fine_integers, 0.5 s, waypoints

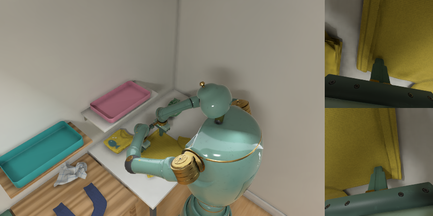R 512 -123 798, 5 0 -100, 100 -1 5, 0. L 514 69 795, 7 -1 -100, -100 0 -7, 0. Base. Camera -252 766 2106, 48 -56 -67, -75 -66 1
51186,-12254,79760,22003,21884,599,0,51436,6928,79549,-21864,21948,-777,0,0,0,0

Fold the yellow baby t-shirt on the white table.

51164,-12315,79490,21995,21892,607,31,51443,6942,79223,-21866,21951,-775,1,14,-1,0
